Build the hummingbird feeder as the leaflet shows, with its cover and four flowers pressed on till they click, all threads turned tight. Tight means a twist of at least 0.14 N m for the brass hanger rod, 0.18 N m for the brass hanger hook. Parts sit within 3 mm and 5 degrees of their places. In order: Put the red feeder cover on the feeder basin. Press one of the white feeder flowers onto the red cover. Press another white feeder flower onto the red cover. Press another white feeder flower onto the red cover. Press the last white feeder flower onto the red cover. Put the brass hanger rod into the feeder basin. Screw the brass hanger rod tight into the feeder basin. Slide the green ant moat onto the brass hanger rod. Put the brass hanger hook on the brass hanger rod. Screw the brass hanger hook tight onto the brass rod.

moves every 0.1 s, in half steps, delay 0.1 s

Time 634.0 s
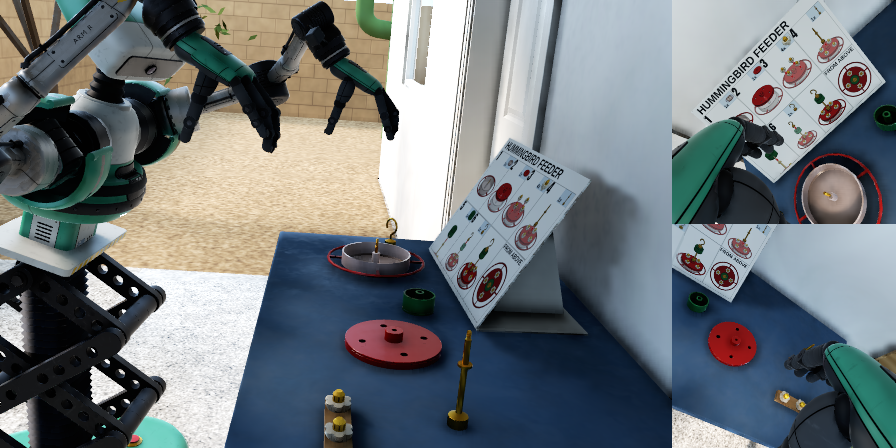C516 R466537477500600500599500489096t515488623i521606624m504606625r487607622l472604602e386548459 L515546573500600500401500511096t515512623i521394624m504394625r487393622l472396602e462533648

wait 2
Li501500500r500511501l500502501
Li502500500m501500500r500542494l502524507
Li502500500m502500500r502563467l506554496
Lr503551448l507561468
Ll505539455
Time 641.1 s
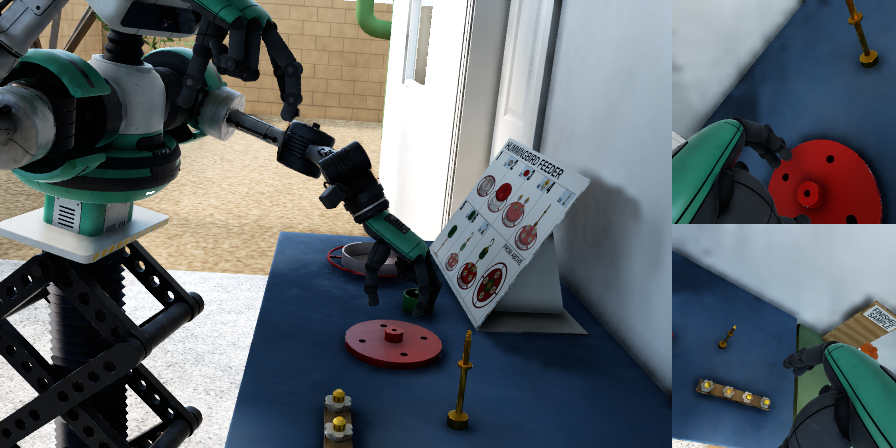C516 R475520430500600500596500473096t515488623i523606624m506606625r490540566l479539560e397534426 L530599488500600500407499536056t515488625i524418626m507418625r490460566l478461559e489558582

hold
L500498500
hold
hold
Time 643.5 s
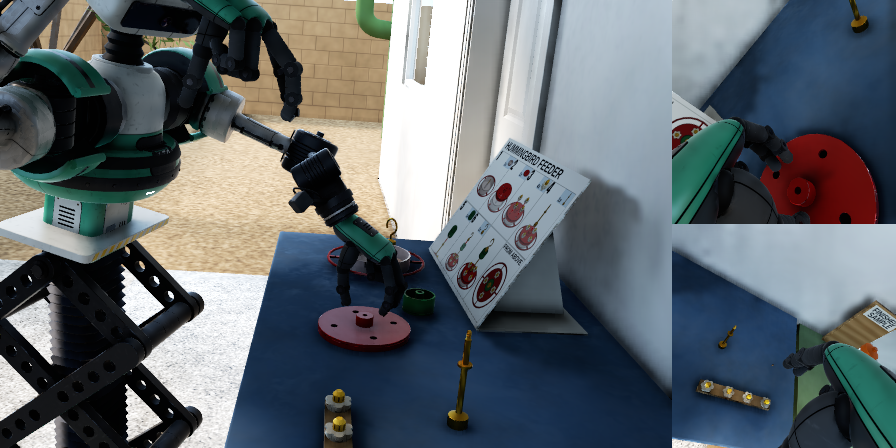C516 R475520430500600500596500473096t515488623i523606624m506606625r490540566l479539560e397534426 L519604501500600500407500536048t515485625i524422626m506422625r490460566l478461559e491564596

L500520500t500496500i500505500m500505500
L499514502t500496500i500506500m500505500
Lt500496500i500506500m500505500
L500502500t500496500i500506500m500505500
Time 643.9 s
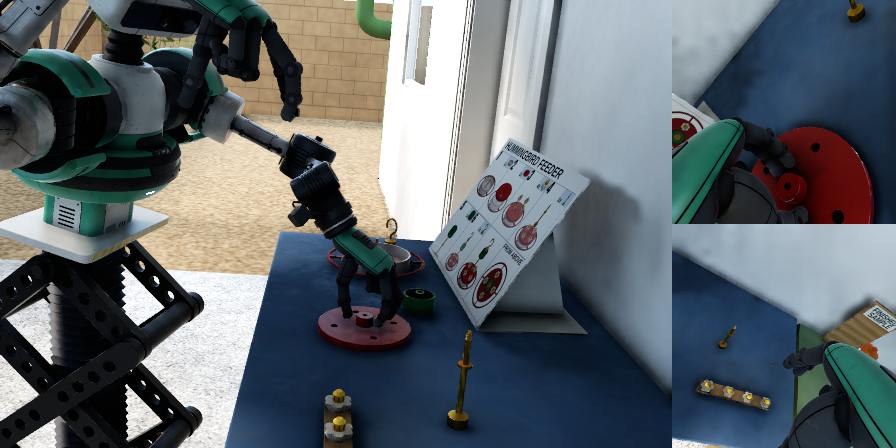C516 R475520430500600500596500473096t515488623i523606624m506606625r490540566l479539560e397534426 L519609501500600500407500536037t515480625i524428626m506428625r490460566l478461559e490566596

Lt500495500i500506500m500505500
Lt500495500i500506500m500505500
Lt499495500i500506500m500505500
Lt499495500i500506500m500505500
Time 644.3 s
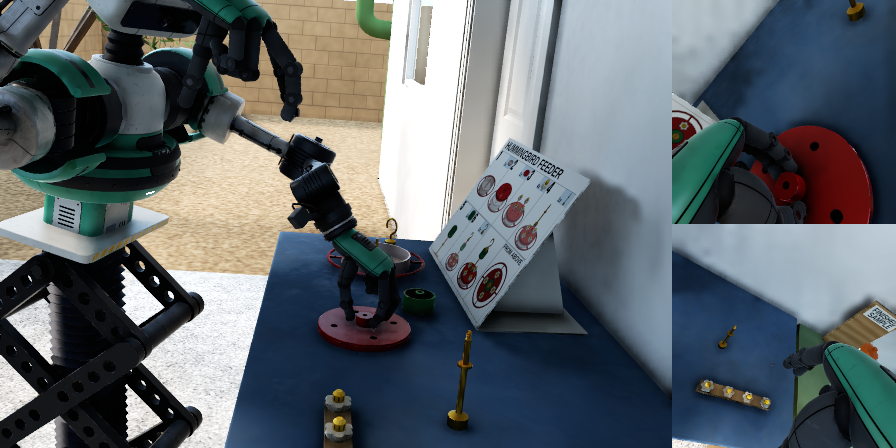C516 R475520430500600500596500473096t515488623i523606624m506606625r490540566l479539560e397534426 L519609501500600500407500536025t516475625i524436626m506434625r490460566l478461559e490566596

Lt500499500i500501500m500503500
Lt501493498i499504498m500503498r500500499
Lt501486496i499506497m500505497r500500497l501499498
Lt502481494i498509497m500507496
Lr500500497l501499497
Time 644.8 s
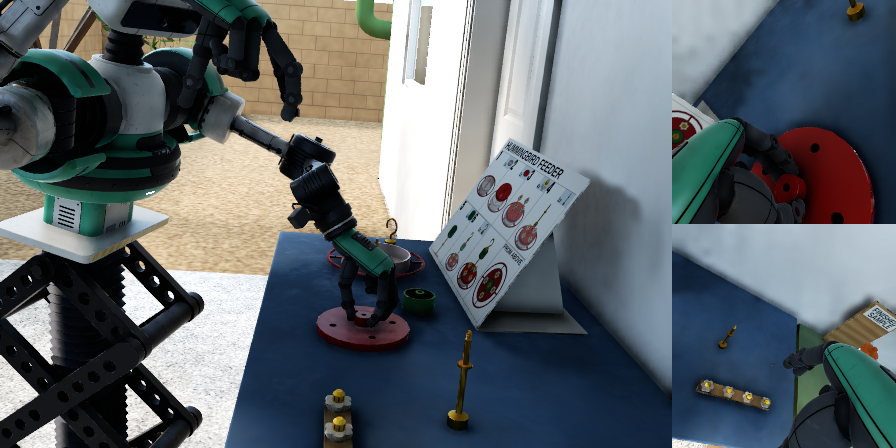C516 R475520430500600500596500473096t515488623i523606624m506606625r490540566l479539560e397534426 L519609501500600500407500536020t515473624i524439625m506437625r490460565l479461559e490566596

L500494500m500508497r500500497
L500478503t501483495i499510497r500500497l500500498
L502460510r500500497l500500498e509478508
L504448532502502501500
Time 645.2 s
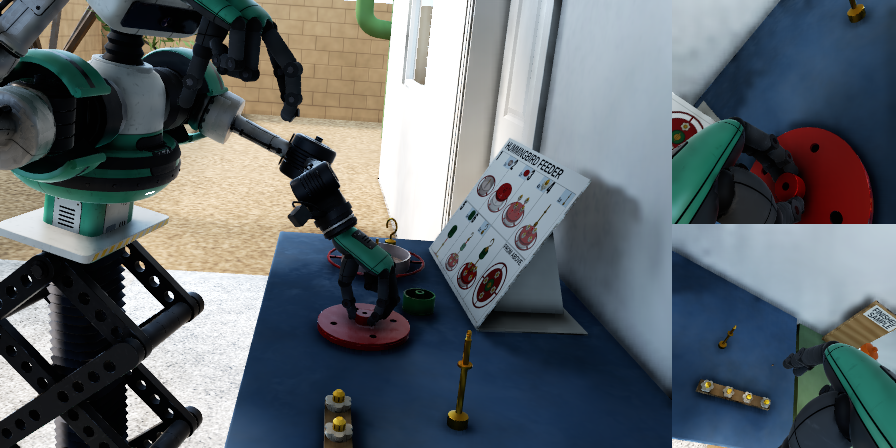C516 R475520430500600500596500473096t515488623i523606624m506606625r490540566l479539560e397534426 L519607501500600500407500536019t516471624i524438626m506437625r490460562l479460556e491566597

L505444558502506501500i498509497m499509497r500500497l500499498
L510446589500508500500
L513450612500510500500r500499497l500499498
L514458627500512503500e489480626
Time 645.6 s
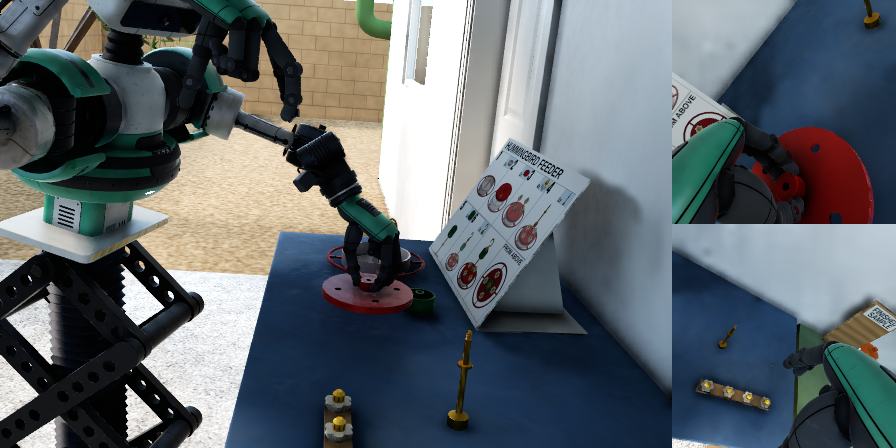C516 R475520430500600500596500473096t515488623i523606624m506606625r490540566l479539560e397534426 L520597510500600500408500539019t515472624i524439625m506437625r490460559l479459553e493561608

L514466629500512503500e476476631
L515474632502512501500t502483495r499499499l500499499
L515482635502512501500
L514488637502514501500
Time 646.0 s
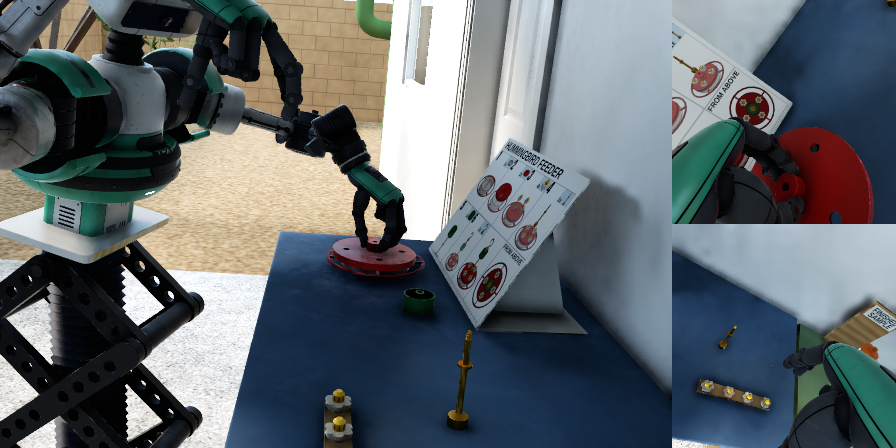C516 R475520430500600500596500473096t515488623i523606624m506606625r490540566l479539560e397534426 L523589536500600499411500546019t515472624i524439625m506437625r491459557l478459552e488557635

L513492634502514501500r500498499
L514500621500510500500
L513508604500508500500
L508518576502508501500
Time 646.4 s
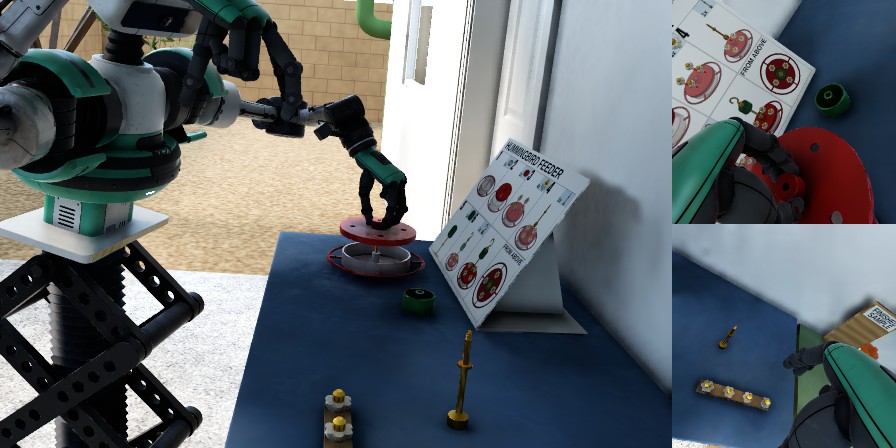C516 R475520430500600500596500473096t515488623i523606624m506606625r490540566l479539560e397534426 L527587568500600500416500555019t515472624i524439625m506437625r490457556l478458551e473551659

L505526549
L503518524
L502506507
hold
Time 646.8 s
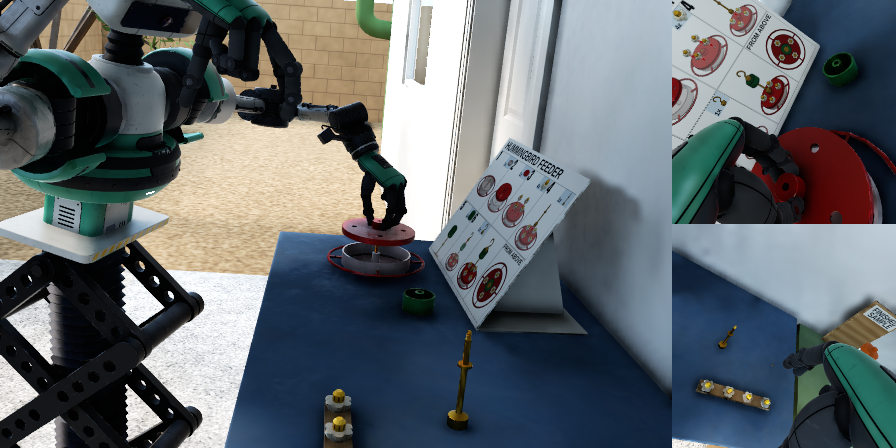C516 R475520430500600500596500473096t515488623i523606624m506606625r490540566l479539560e397534426 L528592580499600500419499558019t515472624i524439625m506437625r490457556l478458551e464548666

hold
L500500500
L499504502500500497500
L497508500498500496500
L497510500498502496500
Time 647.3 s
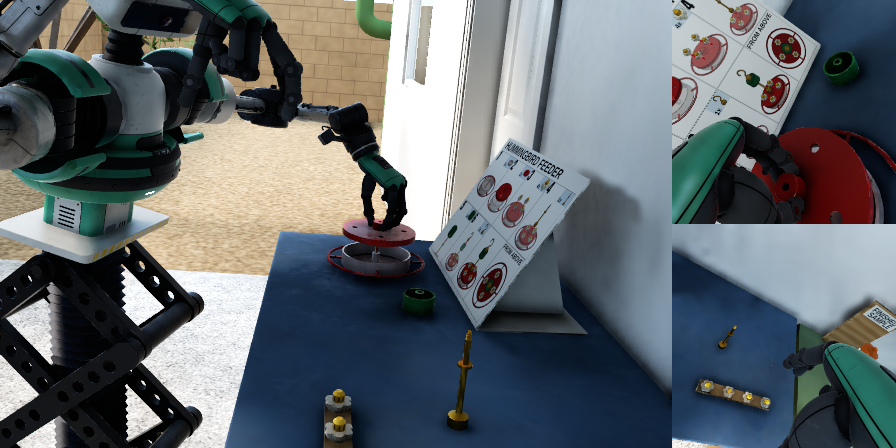C516 R475520430500600500596500473096t515488623i523606624m506606625r490540566l479539560e397534426 L529592580500600500418500558019t515472624i524439625m506437625r490457556l478458551e464548666

L496510502498502496500
L496510502
L497510500498500499500
L500510500
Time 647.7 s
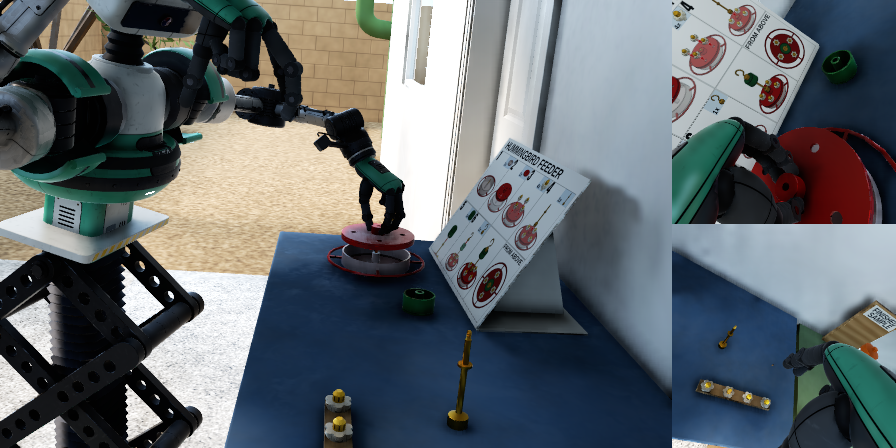C516 R475520430500600500596500473096t515488623i523606624m506606625r490540566l479539560e397534426 L528595580503600499419503558019t515472624i524439625m506437625r490457556l478458551e462548668

L500510500
L500510500
L500510500
L500510500
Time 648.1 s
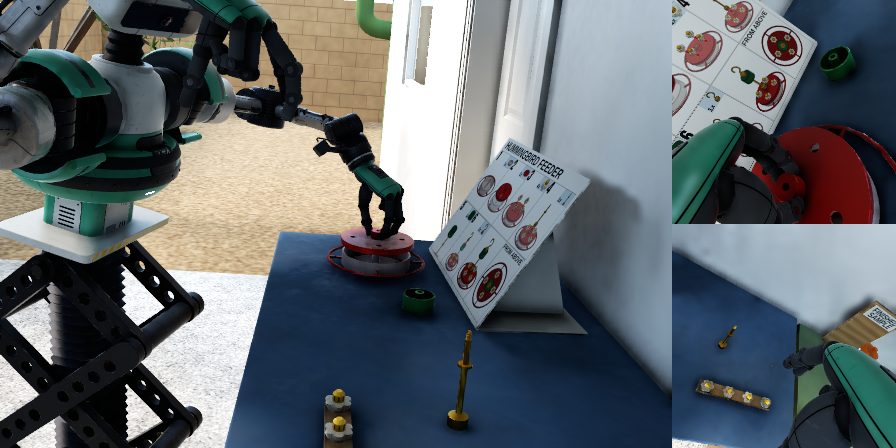C516 R475520430500600500596500473096t515488623i523606624m506606625r490540566l479539560e397534426 L528597580503600499419503558019t515472624i524439625m506437625r490457556l478458551e462549668

L500510500
L499512502
L497512500
L498510499
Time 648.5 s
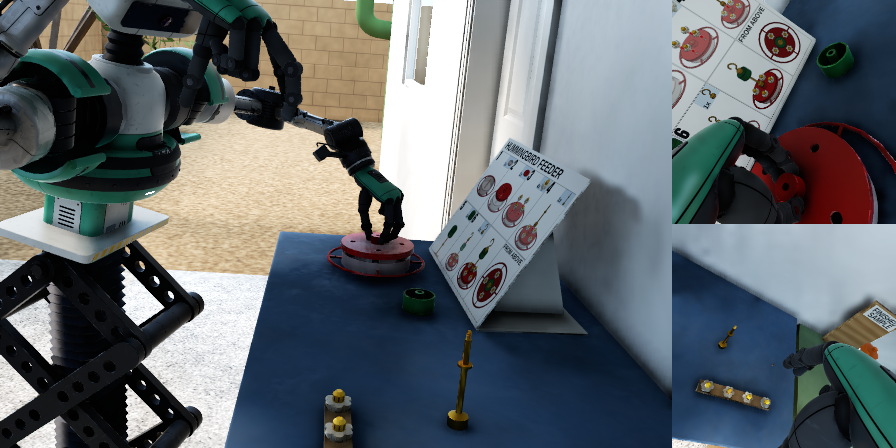C516 R475520430500600500596500473096t515488623i523606624m506606625r490540566l479539560e397534426 L528600580503600498419503559019t515472624i524439625m506437625r490457556l478458551e462549668

L500510500
L500510500
L500506500
L500502500
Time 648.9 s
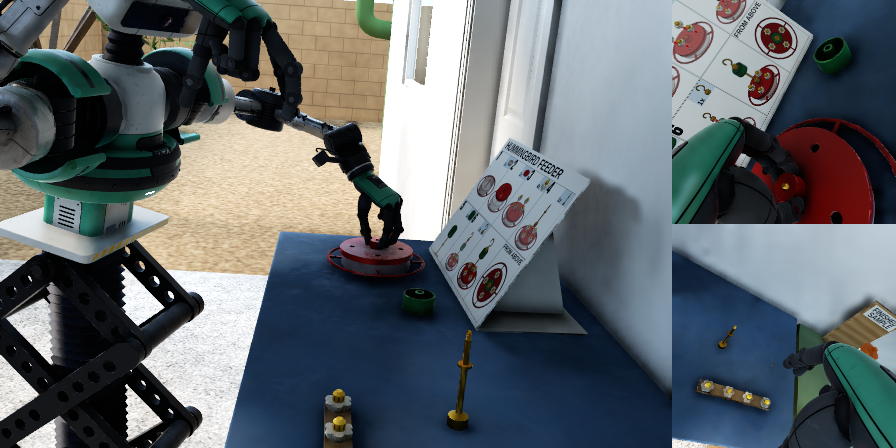C516 R475520430500600500596500473096t515488623i523606624m506606625r490540566l479539560e397534426 L528602580503600499419503558019t515472624i524439625m506437625r490457556l478458551e462550667

hold
hold
L500506500
L499516502
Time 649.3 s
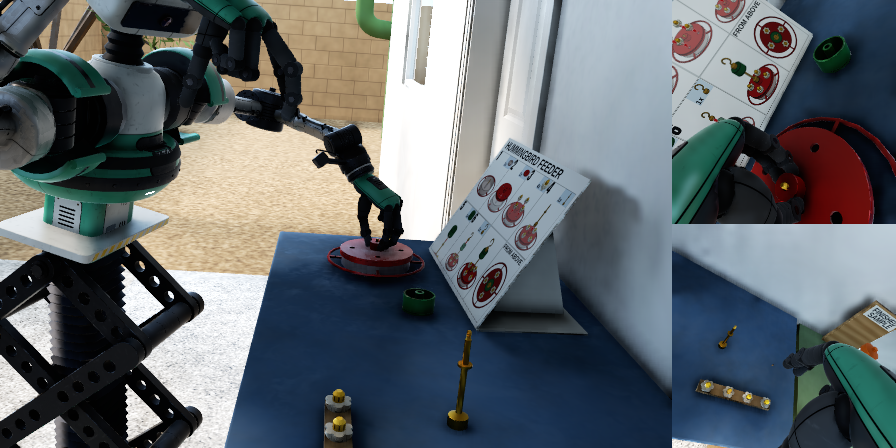C516 R475520430500600500596500473096t515488623i523606624m506606625r490540566l479539560e397534426 L528603580503600498419503558019t515472624i524439625m506437625r490457556l478458551e462550667

L499520502
L499528502
hold
hold
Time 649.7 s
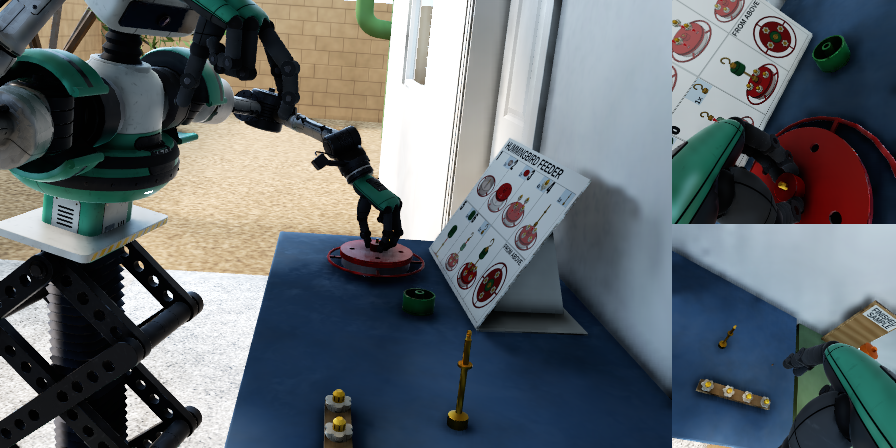C516 R475519430501600500596499473096t515488623i523606624m506606625r490540566l479539560e397534426 L528603580504600498419504558018t515471624i524439625m506437625r490457556l478458551e462550667

hold
R521516482500502500500t500505501i500491501m500494500 L499520502t501491498i499505498m500504498
R540534460t500511501i500486501m500489500 L499512502500500500500t500499500i500500501m500500501
R554554441500504497500t500511501i501486500m500488500 L500506500t500501500i500499500m500499500
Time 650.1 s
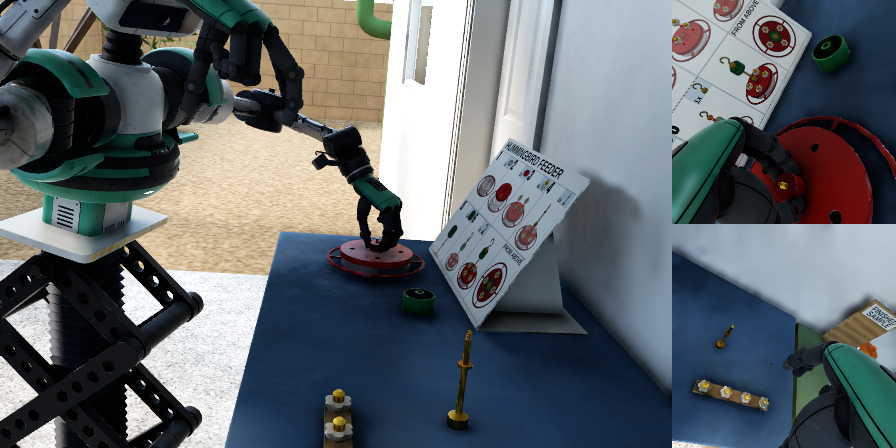C516 R477522427501600500596499472096t515491624i523600625m506603625r490540566l479539560e397535426 L528603580503600498419503559019t515471624i524438625m506436625r490457556l478458551e462550667

R561566431498504496500t500512500i501489500m500488500 L500496500t500502500i500499500m500499500
R563580425498506496500t500512500i500488500m500488500 L499480502t500503500i500498499m500498499e499484504
R564590426498506496500t500513500i500487500m500488500 L499460502t500503500i500497500m500498500
R558602431498504496500t500513500i500489500m500488500 L499442510t500506501i500492500m500494500r500502504l501502502
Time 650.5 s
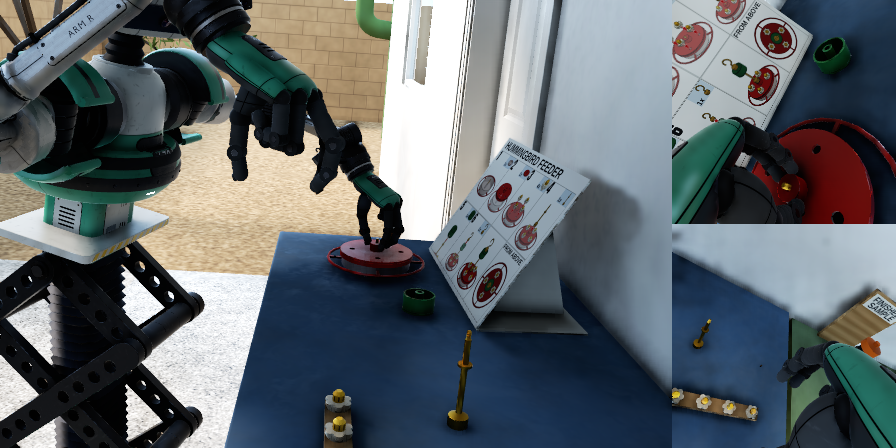C516 R490537412502600499595498469064t515506624i524583625m506587625r490540566l479539560e398538426 L528601580503600498419503558024t515474624i524436625m506434625r490457556l478458551e462549668

R551612438498504496500t500510500i500495500m500490500 L502432523t500504501l500501503
R543620447498504496500t500503500i500498500m500495500 L505426549t500502501r500502507l501502505
R538626453498504496500t500502500m500497500e496520502 L508428576502500501500i499499500r500500504l500501504
R533628460498504496500t500501500i500498500 L511436597502500504500t500499500r500500504
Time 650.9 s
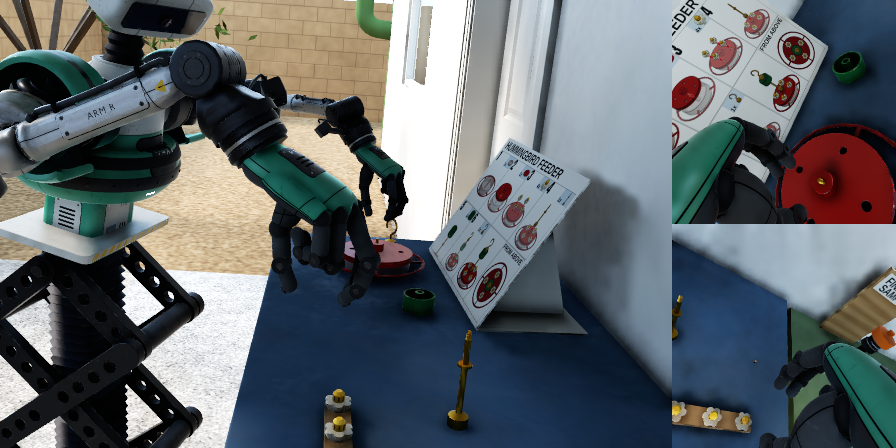C516 R500558401504600499594496467044t515517624i524575625m506576625r490540566l479539560e400544427 L528588585504600499419504559035t515478625i524429626m506429626r490459560l478459554e458544670

R529628464498504496500t500509499i499494499m500495499r500500498l500500498 L511448606r500500502l500500502
R525622471t500501500i500499500m500499500r500500499l500500499 L511464600500500503500r500500502
R520608477498502496500i500502500 L510476589502500504500r500500502l500500502
R514586483t500497500r500500501l501500501 L509486572
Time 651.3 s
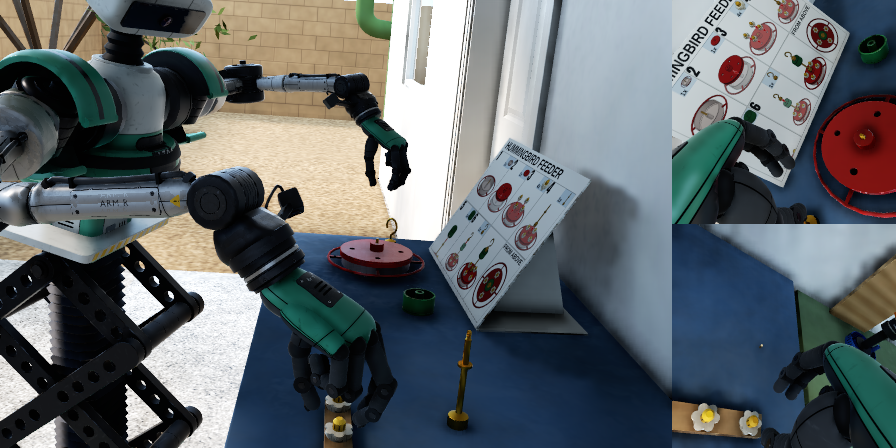C516 R507588392505600498594495465037t515521624i523572625m506573625r490540565l478539559e402549427 L531576608501600499419502559034t515478625i523429626m506428626r490459564l478460558e446536676

R508562491t500499500m500501500 L505494555r500501501
R504534498 L502498531r500501501l501501501
hold
R500500500
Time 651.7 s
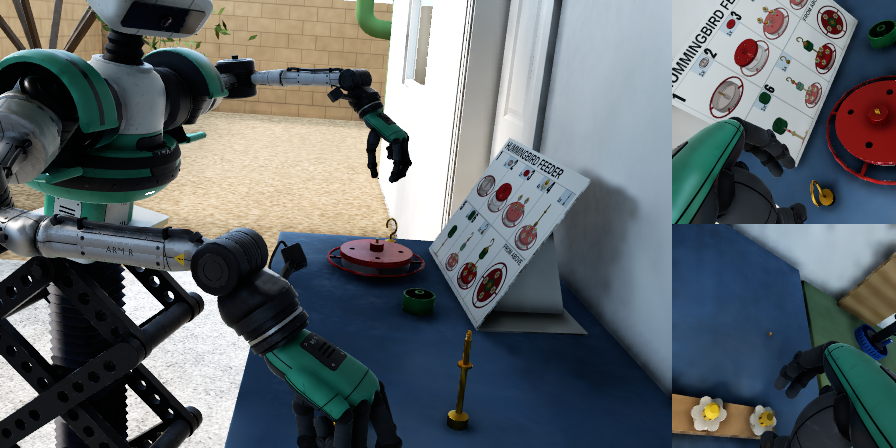C516 R508599390506600498593493465041t515519624i524575625m506575625r490540566l479539560e403554428 L532575618500600500419500559034t515478625i523429626m506428626r490460566l479461560e441533677

hold
hold
hold
R500498500
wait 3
R500506497t500505500i500496500m500495500
R500516494
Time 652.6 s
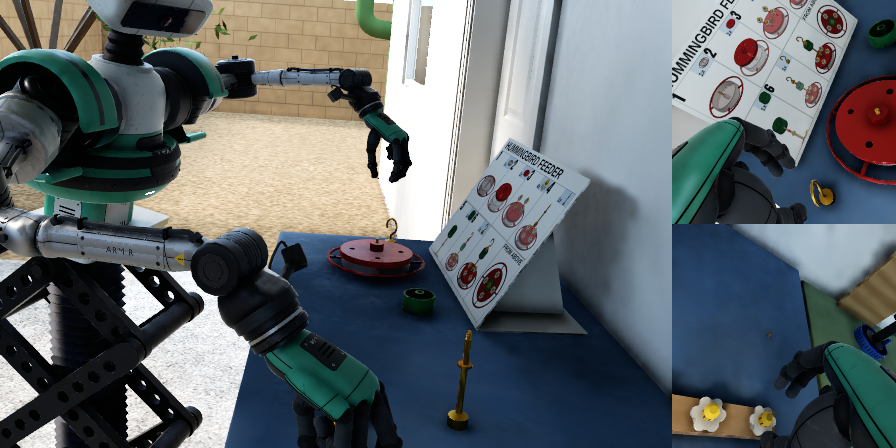C516 R508599390507600497593493465041t515519624i524575625m506575625r490540566l479539560e403554428 L532575618500600500419500559034t515478625i523429626m506428626r490460566l479461560e442533677

R498522496i500496500m500495500
R500524497t500504500i500496500m500495500
R498522499i500496500m500495500
R500516500t500503500i500496500m500495500
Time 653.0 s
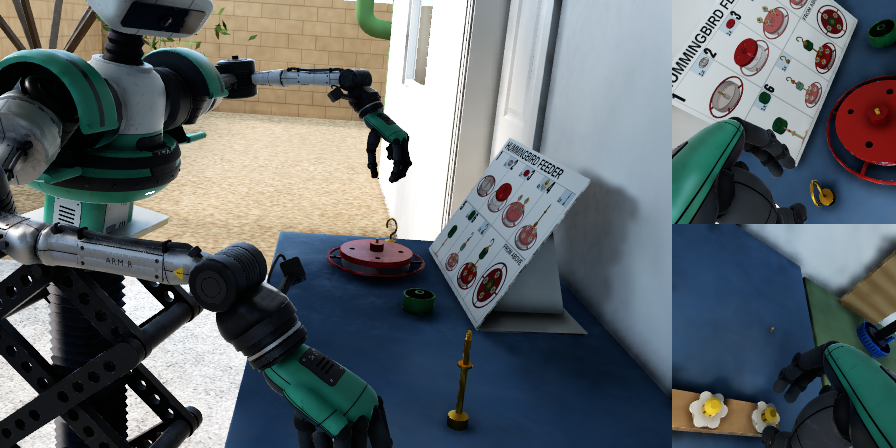C516 R508602389507600497593493465032t515523624i524571625m506569625r490540566l479539560e404555429 L532575618500600500419500559034t515478625i523429626m506428626r490460566l479461560e442533677

R500508500500502500500t500504500i500496500m500495500
R500504500t500504500i500496500m500495500
R500502500500500500500t500504500i500496500m500495500
Rt500504500i500496500m500495500
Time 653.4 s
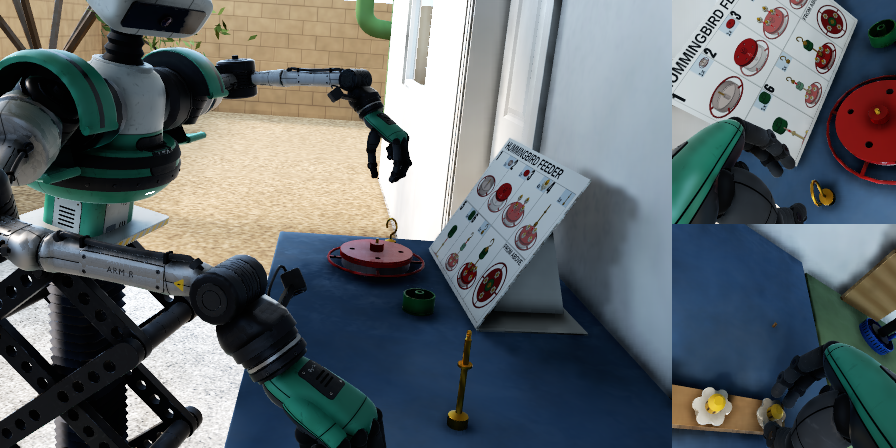C516 R508605389506600498593493464020t515528624i524565625m506562625r490540566l479539560e404556429 L532575618500600500419500559034t515478625i523429626m506428626r490460566l479461560e442533677

Rt500504500i500496500m500495500
Rt500504500i500495500m500495500
Rt500504500i500495500m500495500
Rt499499500i500495500m500500499
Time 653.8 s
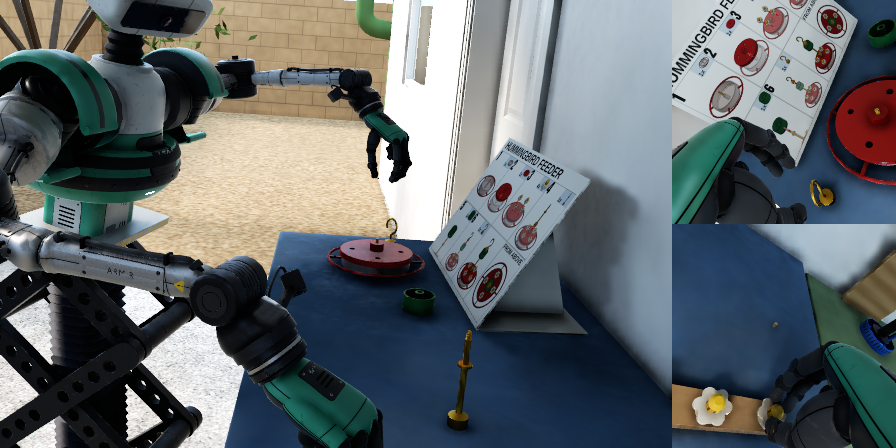C516 R508605389506600498593493464011t516532624i524560625m506557626r490540566l479539560e404556429 L532575618500600500419500559034t515478625i523429626m506428626r490460566l479461560e442533677

Ri500495500
Rt500503499i500499500m500498499
Rt501509498i499499499m500495499r500500499l500500499
Rt501511498i499498499m500494499r500500497l500500497
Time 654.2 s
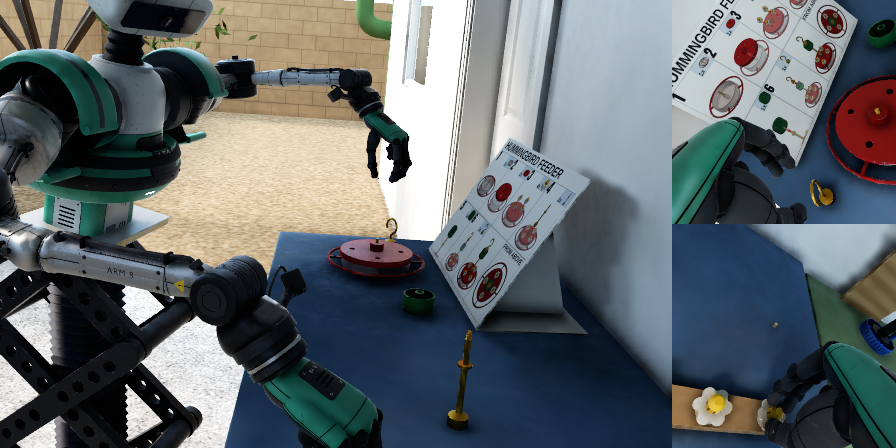C516 R508605389506600498593493464010t515531625i524556626m506556625r490540566l479539560e404556429 L532575618500600500419500559034t515478625i523429626m506428626r490460566l479461560e442533677

R499496502t501512497i499496498m500494498
R499480502r500500497l501500497
R500462503i499495498m500494497r500500497l501501498
R503450521500498500500l501501498
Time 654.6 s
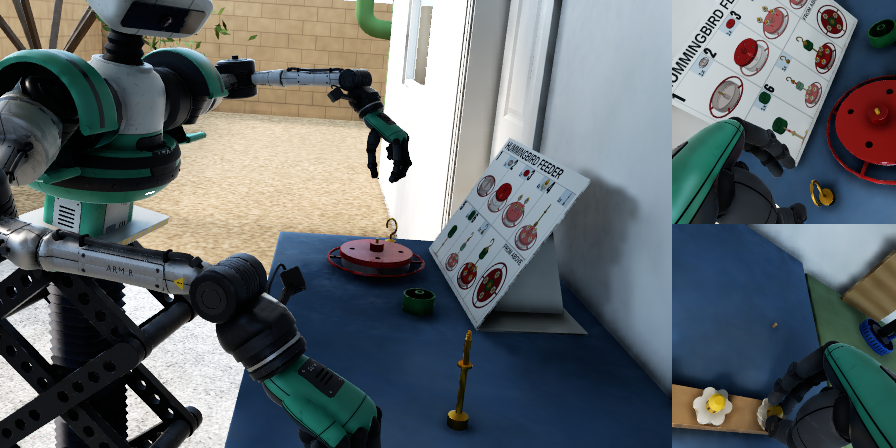C516 R508605389506600498593493464007t516534625i524556625m506555626r490540563l479539557e404555429 L532575618500600500419500559034t515478625i523429626m506428626r490460566l479461560e442533677

R504450544m499493497r500500497l500500498
R506448569500496500500t500511497l500500498
R507446589500496500500t500512496i499495498m499493496r500501497l500500498e487478494
R510448607500494500500t500514496i499494498m500493496l500501498
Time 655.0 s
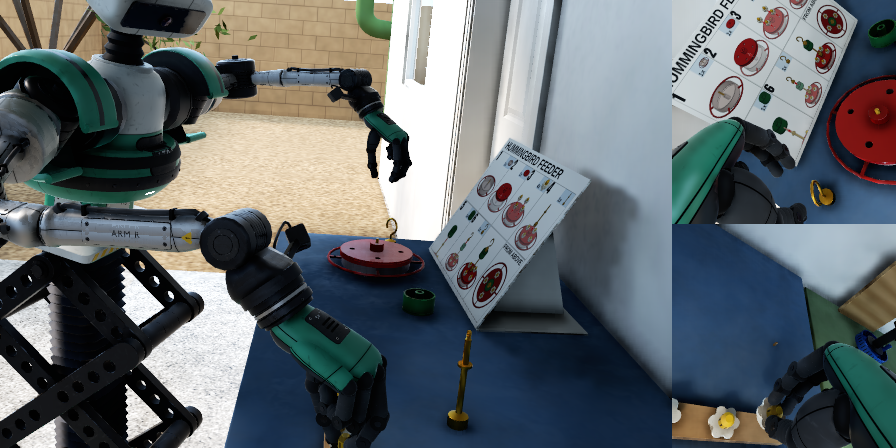C516 R509593398507600497594493466007t516534625i524556625m506555626r490540560l479540554e402552428 L532575618500600500419500559034t515478625i523429626m506428626r490460566l479461560e442533677

R509454617502494501500r500501498
R511460624502494501500r500501498l500501499
R513464625502494501500l500501499
R511470627502494501500
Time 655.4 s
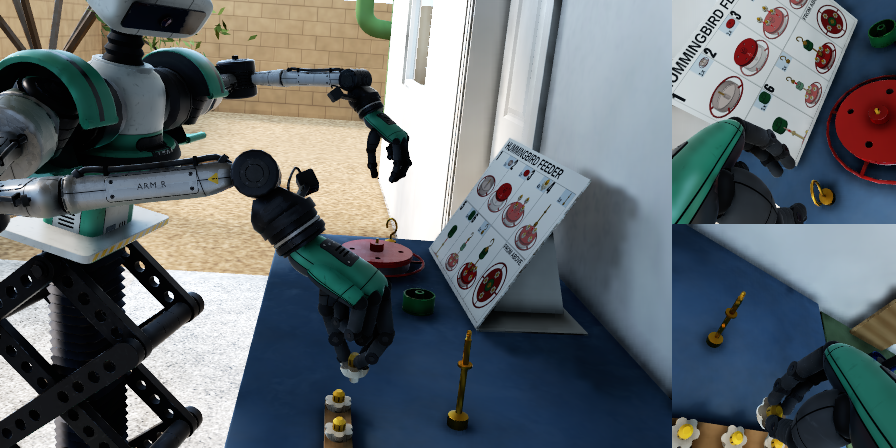C516 R512583422507600497595493469007t516534625i524556625m506555625r490541557l479541552e401550427 L532575618500600500419500559034t515478625i523429626m506428626r490460566l479461560e442533677

R511474627502494501500m499492496r499501499
R511478627500494500500
R511484627500494500500e556512517
R513488628e565512523
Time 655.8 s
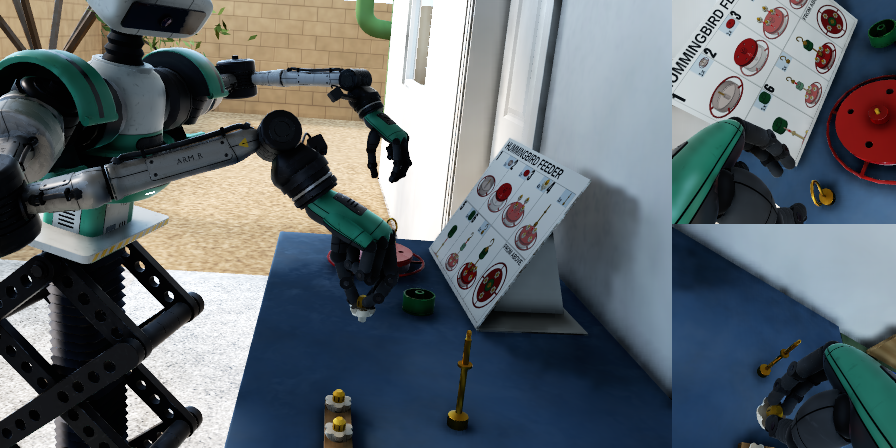C516 R514578446507600498596493473006t516534625i524556625m506555625r490542556l478542551e410553429 L532575618500600500419500559034t515478625i523429626m506428626r490460566l479461560e442533677

R512490630502494501500
R512494630502494501500
R513496628500494500500
R513500628500494500500
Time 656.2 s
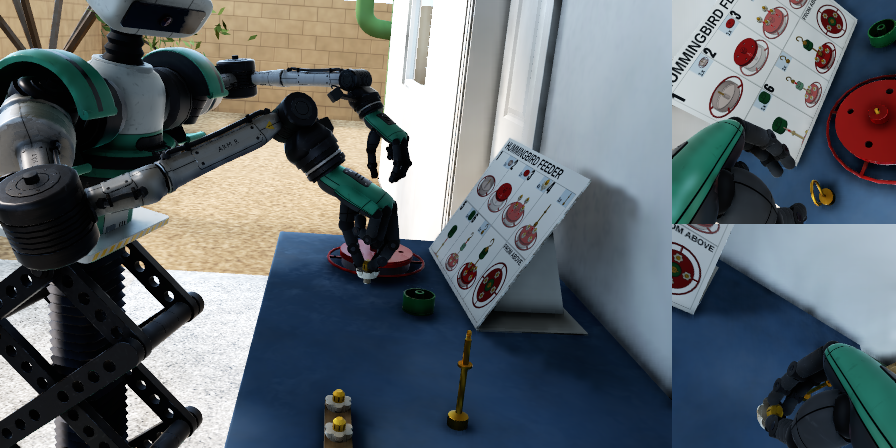C516 R518576477507600499597493477006t516534625i524556625m506555625r490542556l478542551e425556436 L532575618500600500419500559034t515478625i523429626m506428626r490460566l479461560e442533677

R510502628500494500500e578508557
R510506628500494500500e575504563
R513508628e573506572
R512512630501496498500e568508580
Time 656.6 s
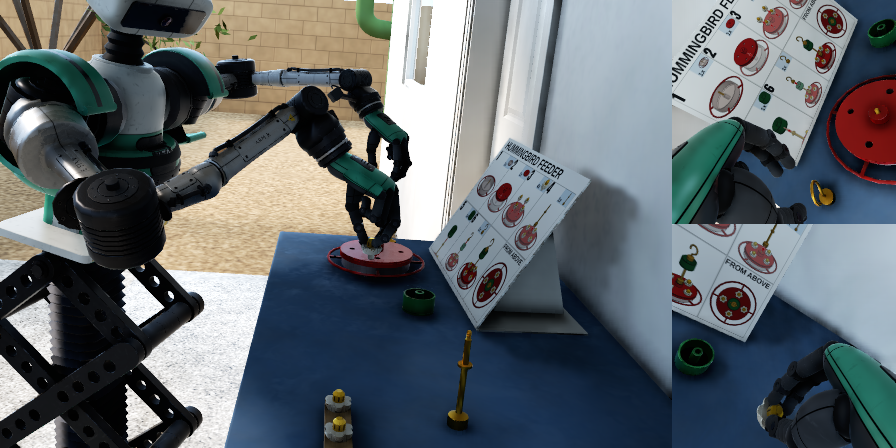C516 R521576505507600498598493481006t516534625i524556625m506555625r490542556l478542551e442559448 L532575618500600500419500559034t515478625i523429626m506428626r490460566l479461560e442533677

R510516628501494498500e560506584
R510522625500494500500e553504589
R510526625500494500500e547504592
R511532624501494498500e538506594
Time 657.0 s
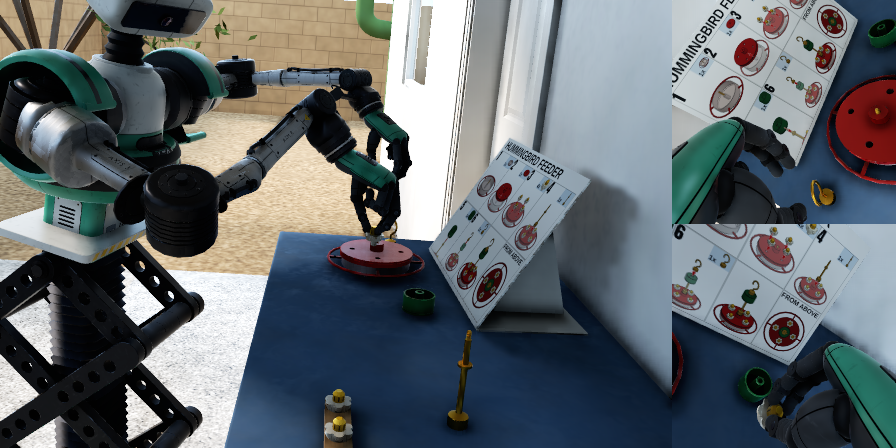C516 R524580532507600498598493484006t516534625i524556625m506555625r490542556l478542551e456560466 L532575618500600500419500559034t515478625i523429626m506428626r490460566l479461560e442533677

R511538618501494498500e529508592
R509540606503494500500e520508584
R507544589e515498568
R506542563501496498500e510486543
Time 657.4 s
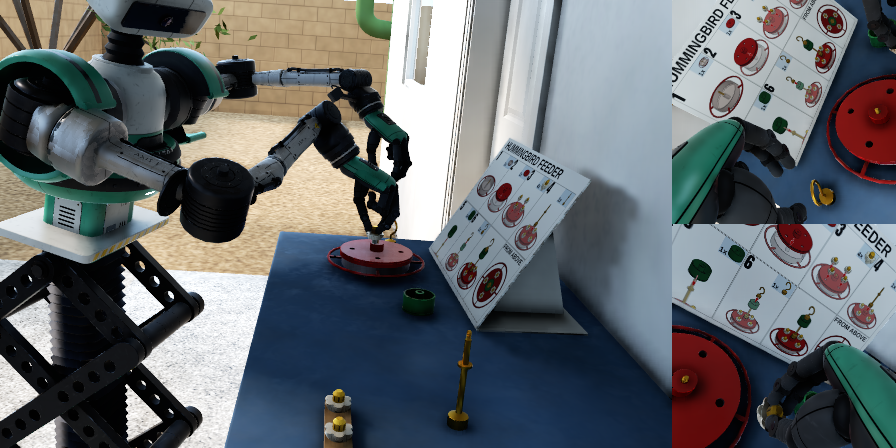C516 R526587555507600499599493488006t516534625i524556625m506555625r490542556l478542551e463561486 L532575618500600500419500559034t515478625i523429626m506428626r490460566l479461560e442533677

R503536540e507484525
R501522517e503492508
hold
Rt499513496r500501500
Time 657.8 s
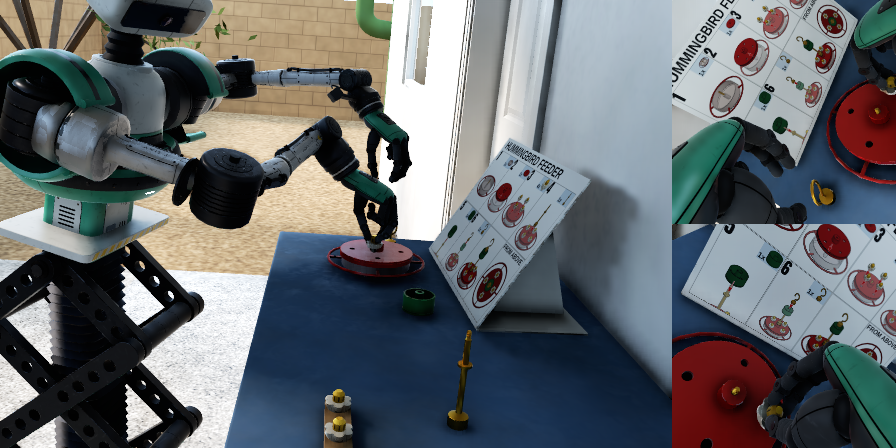C516 R527595568507600499599493490006t516534625i524556625m506555625r490542556l478542551e464558493 L532575618500600500419500559034t515478625i523429626m506428626r490460566l479461560e442533677

hold
R500500500
R503502497500500503500
R508504494e503490497
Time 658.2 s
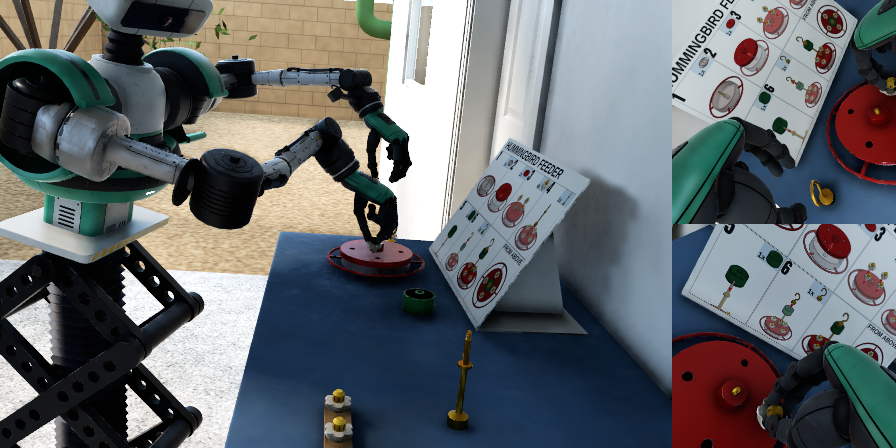C516 R527595568507600499599493490006t516534625i524556625m506555625r490543556l478542551e464558492 L532575618500600500419500559034t515478625i523429626m506428626r490460566l479461560e442533677

R509504492500500503500e504486495
R509504492502500504500e502486494
R507504492e502490494
R504504495e501490496
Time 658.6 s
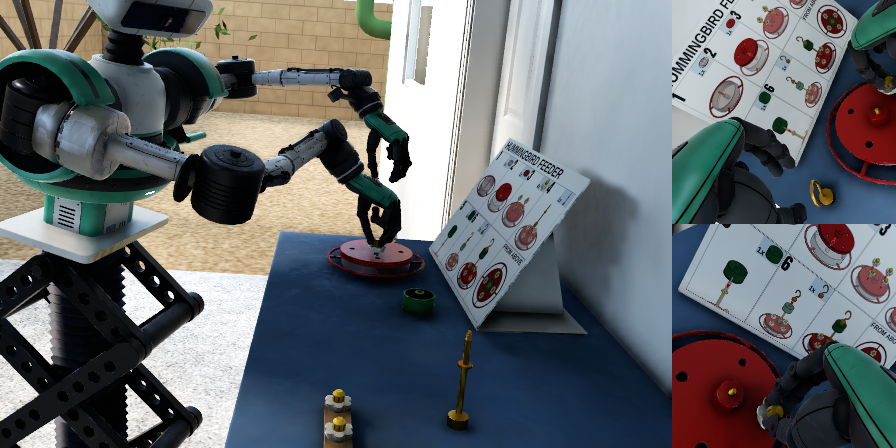C516 R529596567505600500599495490006t516534625i524556625m506555625r490543556l478542551e465556492 L532575618500600500419500559034t515478625i523429626m506428626r490460566l479461560e442533677

R501510498e503490497
R500510500e503490500
R500512500e501492498
R500508500e501494498
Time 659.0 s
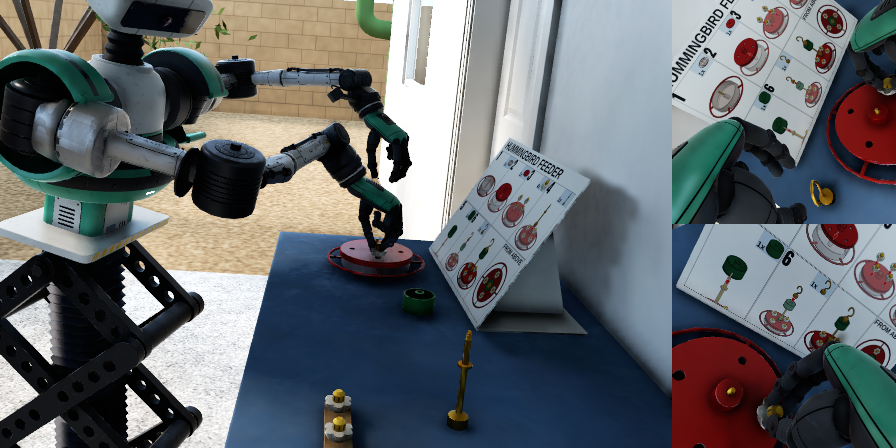C516 R530598566504600500599496490006t516534625i524556625m506555625r490543556l478542551e465554491 L532575618500600500419500559034t515478625i523429626m506428626r490460566l479461560e442533677

R498506499
hold
R500500500
hold
